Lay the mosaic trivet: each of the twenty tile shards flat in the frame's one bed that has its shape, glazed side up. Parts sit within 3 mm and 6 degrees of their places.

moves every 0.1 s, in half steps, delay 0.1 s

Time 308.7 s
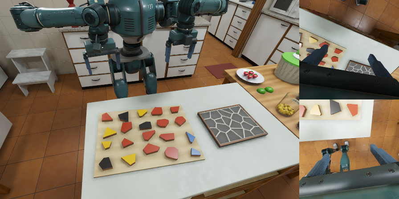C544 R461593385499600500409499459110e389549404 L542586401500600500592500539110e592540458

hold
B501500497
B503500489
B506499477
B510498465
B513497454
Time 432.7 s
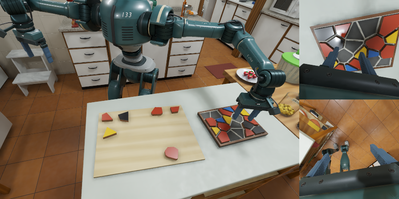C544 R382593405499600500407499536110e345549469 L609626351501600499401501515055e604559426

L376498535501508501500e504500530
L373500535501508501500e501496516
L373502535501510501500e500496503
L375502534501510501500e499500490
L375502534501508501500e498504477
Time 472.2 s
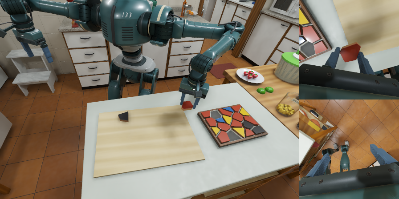C544 R382593405499600500407499536110e345549469 L562624364499600500406499535048e604559429

L626510496500486500500e503494550
L620514496499488499500e501498533
L593520497499490499500e500498517
L559522499e500500506
L527516499501496499500
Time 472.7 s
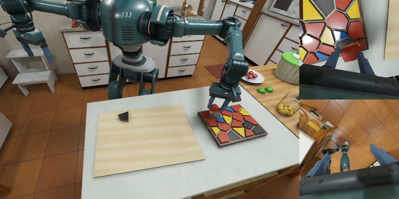C544 R382593405499600500407499536110e345549469 L592627363499600500403499525048e605559437

hold
hold
hold
hold
hold
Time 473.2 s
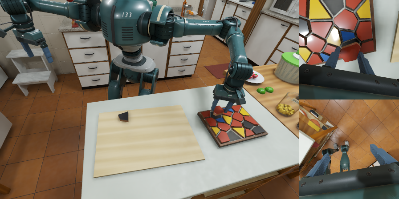C544 R382593405499600500407499536110e345549469 L594629363500600500403500524048e605559436

L497500500
hold
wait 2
L500508497497500500500
L500518497496502498500
L500522500
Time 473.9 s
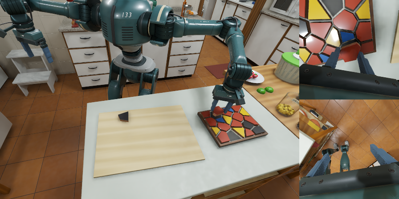C544 R382593405499600500407499536110e345549469 L593631362500600499403501524048e605559436

L500518500
L500514500
L500512500
hold
L500502500500498500506
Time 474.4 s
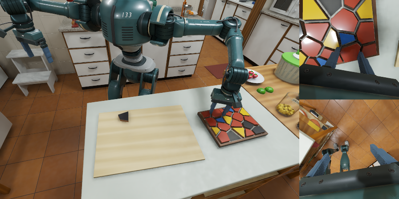C544 R382593405499600500407499536110e345549469 L593634363501600499403501525048e605558436

hold
L500500500500500500500
hold
hold
L500490500
L497478500
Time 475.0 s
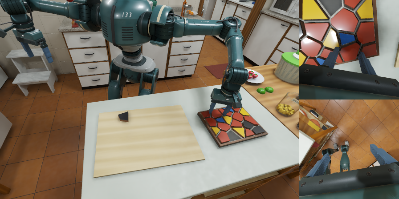C544 R382593405499600500407499536110e345549469 L593634362501600499403501524054e605558436

L489472500
L472474499500498500504
L445476497500494500500e500504492
L418482495500492500500e500508480
L394488493500492500500e498506460
